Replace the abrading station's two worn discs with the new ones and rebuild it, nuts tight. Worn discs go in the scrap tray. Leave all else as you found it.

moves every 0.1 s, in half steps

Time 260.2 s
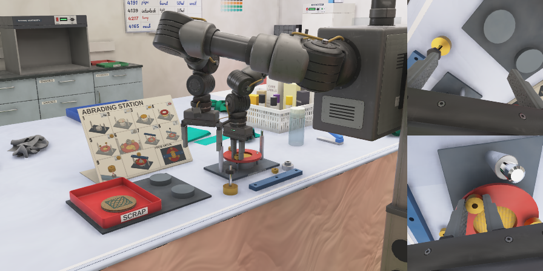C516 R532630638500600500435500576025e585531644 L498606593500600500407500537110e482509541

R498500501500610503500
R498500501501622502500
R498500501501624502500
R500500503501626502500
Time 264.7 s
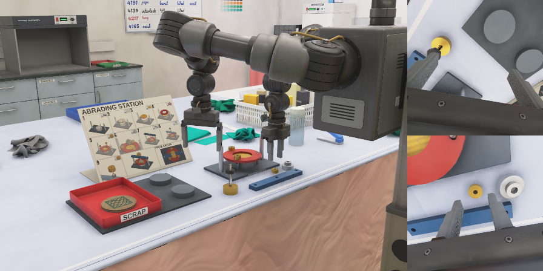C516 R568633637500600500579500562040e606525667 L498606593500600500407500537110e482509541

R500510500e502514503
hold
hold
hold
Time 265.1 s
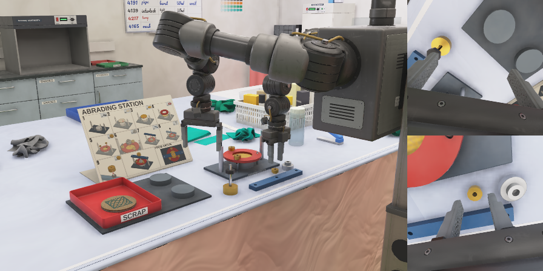C516 R568634637500600500579500562040e606526667 L498605593500600500407500537110e482509541

hold
R500530500500514500500
R502558499499526498500
R502560499499522498500
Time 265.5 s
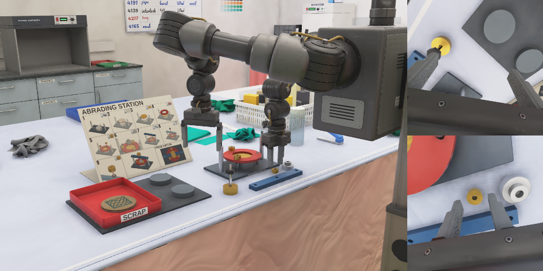C516 R568639637500600500584500554040e606532667 L498606593500600500407500537110e482509541

R500542500
R499520498
hold
R500498500
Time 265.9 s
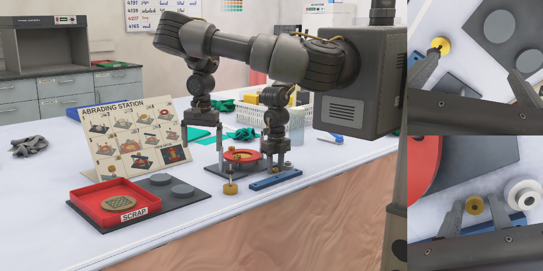C516 R568645637500600500586500551040e605536666 L498606593500600500407500537110e482509541

R500500500500500500474
hold
hold
hold
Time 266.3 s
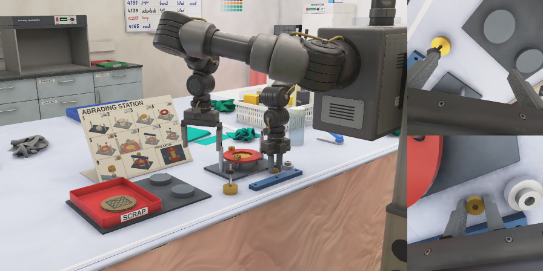C516 R568645637500600500586500551026e605536666 L498606593500600500407500537110e482509541

hold
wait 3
R500476500500492500500
R500450500500478500500
R500428500501440502500e500428503
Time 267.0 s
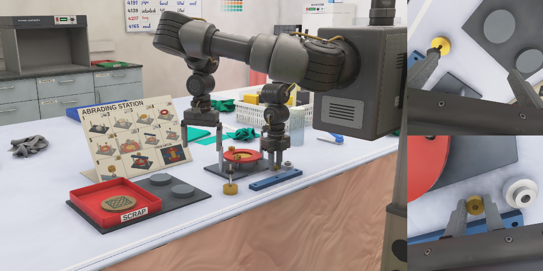C516 R568640637500600500583500556026e606532666 L498606593500600500407500537110e482509541

R502424499500400500500e501428502
R498424501500378500500e507434502
R493428508500374500500e507430500
R486446521500374500500
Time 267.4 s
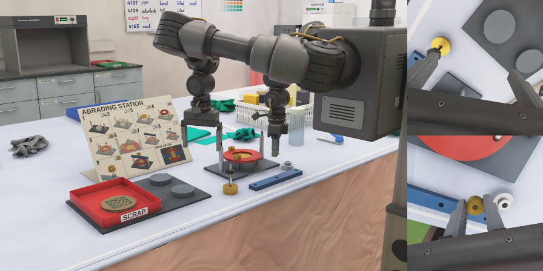C516 R567626638499600500520500598026e606518667 L498606593500600500407500537110e482509541

R471462534500376497500
R458482547499372498500
R449494558500372500500
R447502562501374502500e474480472
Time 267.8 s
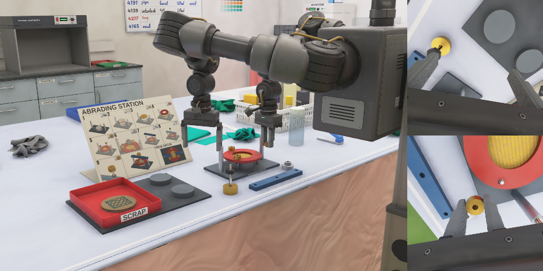C516 R560621647500600500438500578026e604511663 L498606593500600500407500537110e482509541

R452510556501376502500e470490470
R468524537501378502500e482524489
R485540516500390500500e497556510
R498532504500432500500e505544514
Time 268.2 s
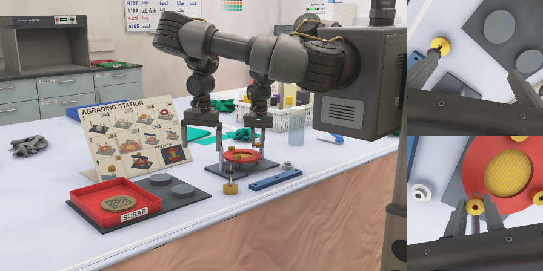C516 R553624654500600500401500516026e600514661 L498606593500600500407500537110e482509541

R500514503500470500500
R500500500
hold
hold
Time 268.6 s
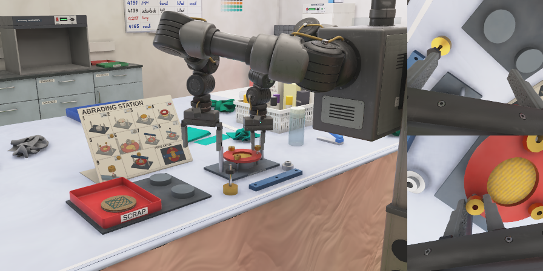C516 R553627655500600500400500494026e600517661 L498606593500600500407500537110e482509541

hold
hold
R500504500
R500508497
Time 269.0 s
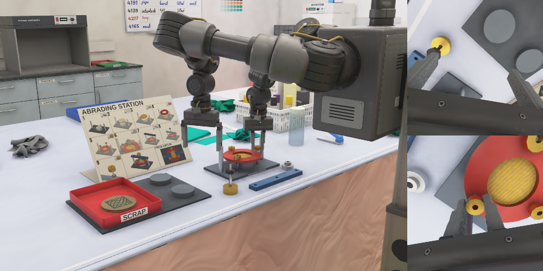C516 R553627655500600500400500494026e600517661 L498606593500600500407500537110e482509541

R500512497
R499512498
R500508500
hold
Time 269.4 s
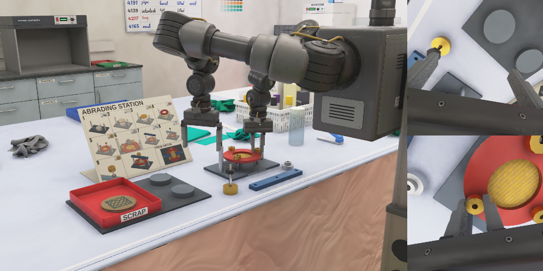C516 R553629655500600500400500494025e600519661 L498606593500600500407500537110e482509541

R500500500
hold
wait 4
R500500500500550500500e516530518
R500500500500598500500
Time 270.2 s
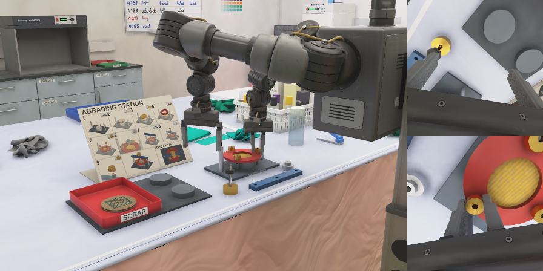C516 R553629655500600500400500496025e601520662 L498606593500600500407500537110e482509541

R500500500498626501500
R500500500500630503500
R500500500500630500500
R500500500500628500500
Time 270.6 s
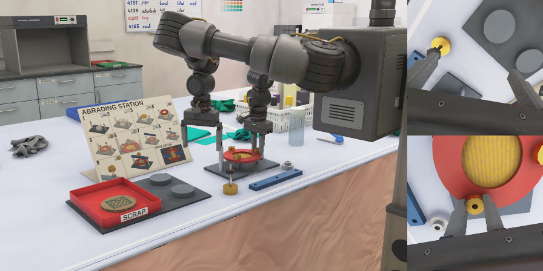C516 R553629654500600500441500581025e604528666 L498605593500600500407500537110e482509541

R500500500501628502500e508522507
R498500501501628502500
R498500501500626500500
R498500501500630500500
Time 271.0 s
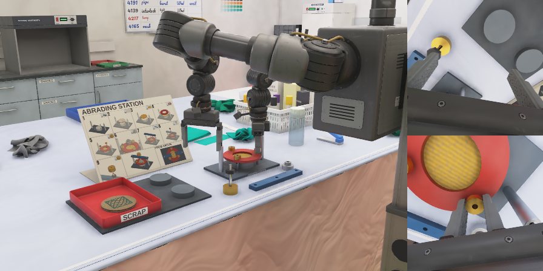C516 R553629654500600500525500597025e606534667 L498606593500600500407500537110e482509541

R498500501500628500500e504516502
R498500501500628500500e500500500
R498500501502628499500e498496497
R500500503502630499500e502500499
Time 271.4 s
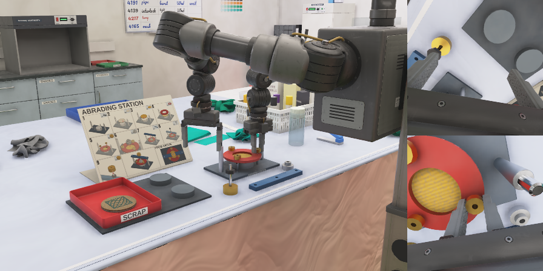C516 R553629654500600500591500541025e606536667 L498605593500600500407500537110e482509541

R500500503500630500500e497500500
R500500503500628500500e500498500
R501500502502628499500e495494496
R501500502502628499500e495494496
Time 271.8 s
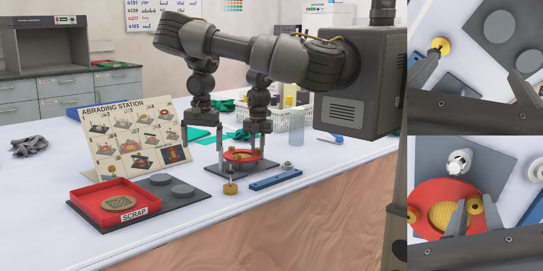C516 R553629654500600500594500465025e606535667 L498605593500600500407500537110e482509541

R501500502500630500500e501504502
R501500502500628500500e501502502
R501500502500630500500e501506502
R501500502500628500500e500498500
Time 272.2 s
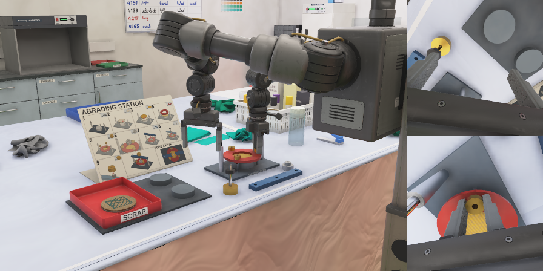C516 R553630654500600500521500402025e607536667 L498606593500600500407500537110e482509540

R501500502500628500500e500496500
R501500502500620500500e500498500
R500500500500578500500
R502500499500532500512
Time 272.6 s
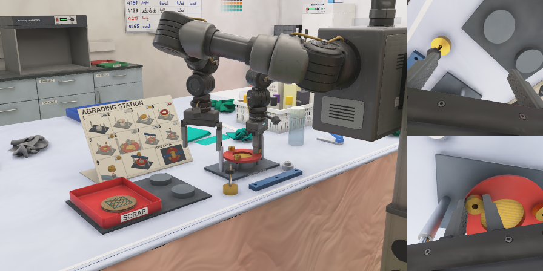C516 R553630654500600500447500415025e607536667 L498605593500600500407500537110e482509541

R502500499500506500500
hold
R500500500
R500500500500492500500
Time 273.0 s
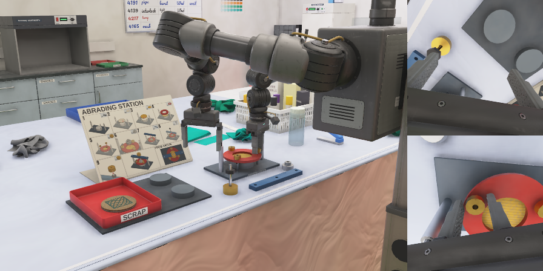C516 R553630654500600500444500417037e607536667 L498606593500600500407500537110e482509541

R500500500500452500500
R500498500500406500500
R500498500500378500500e488466494
R500498500500376500500
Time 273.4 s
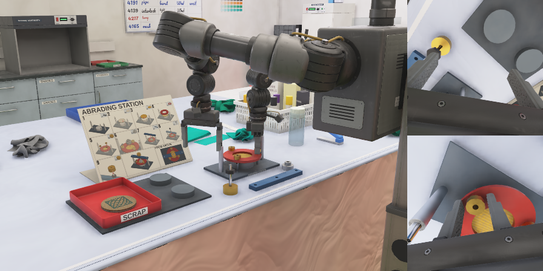C516 R553630655500600500494500400037e606533666 L498606593500600500407500537110e482509541

R500498500500376500500
R500500500500374500500e487468492
R500500500500374500500
R500498500500376500500
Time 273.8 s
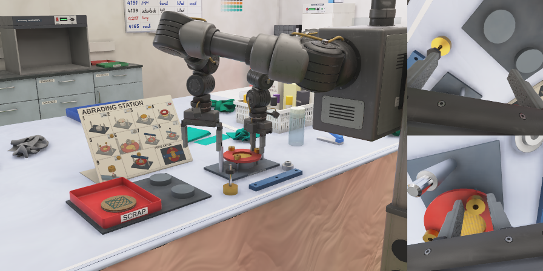C516 R553630655500600500573500431037e603526664 L498606593500600500407500537110e482509541

R502498499500374500500
R502500499500374500500e495484496
R501500502500376500500e499496498
R501500502500376500500e502502503
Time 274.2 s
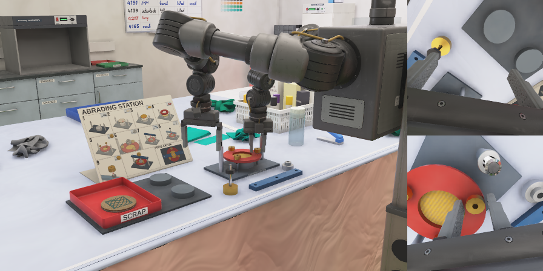C516 R553629654500600500599500511037e602523663 L498605593500600500407500537110e482509541

R500500500500374500500e502502503
R500498500500376500500e500498500
R502500499500374500500e501500502
R500498500500374500500e500498500
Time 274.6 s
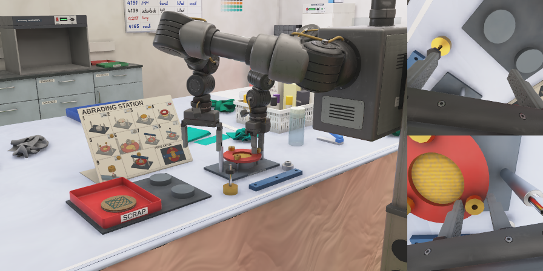C516 R553629655500600500555500583037e602523663 L498606593500600500407500537110e482509541

R500500500500374500500e500500500
R500502500500374500500e501502502
R500498500500376500500e504500505
R500500500500374500500e501502502
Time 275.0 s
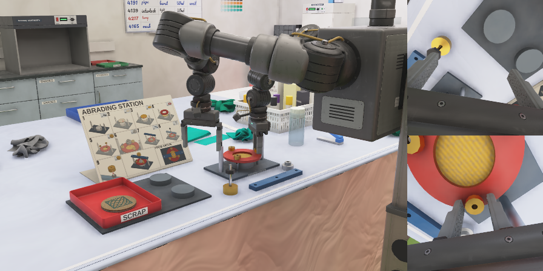C516 R553629655500600500482500598037e602523663 L498605593500600500407500537110e482509541

R500500500500374500500e499500498
R500500500500376500500e500500500
R500498500500376500500
R500498500500382500500e500498500
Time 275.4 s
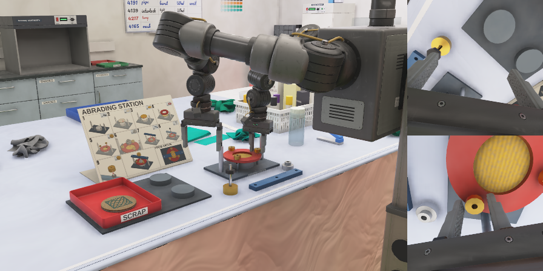C516 R553629655500600500408500540037e602522663 L498606593500600500407500537110e482509541

R502498499500424500500
R500500500500468500500
hold
R500500500
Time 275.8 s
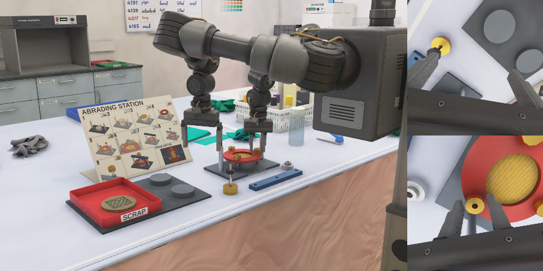C516 R553629655500600500400500506037e602522663 L498606593500600500407500537110e482509541

hold
R502500499500500500477
R500500500
hold
hold
